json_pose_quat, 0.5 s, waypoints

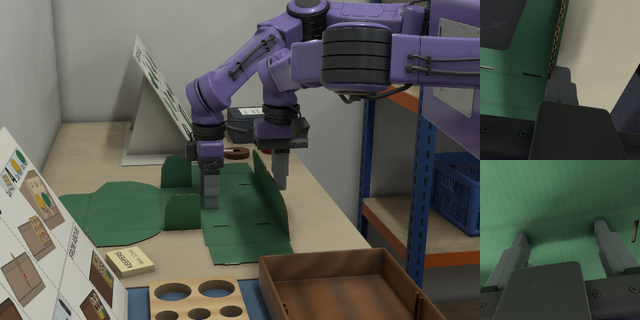R 561 -135 15, 1 0 -100, 11 -99 0, 80. L 425 -54 69, 0 0 -100, -99 -11 0, 0. Base. Camera 546 1136 484, -4 -95 -30, -100 4 0
{"right": {"position": [0.561, -0.135, 0.015], "rotation": [0.000, -0.998, -0.055, -0.005], "gripper": 0.080}, "left": {"position": [0.425, -0.054, 0.069], "rotation": [0.002, 0.747, -0.665, 0.001], "gripper": 0.000}, "base": [0.000, 0.000, 0.000]}

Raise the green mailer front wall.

{"right": {"position": [0.560, -0.136, 0.009], "rotation": [-0.001, -0.998, -0.057, -0.002]}, "left": {"position": [0.455, -0.046, 0.084], "rotation": [-0.001, 0.748, -0.664, 0.002]}}
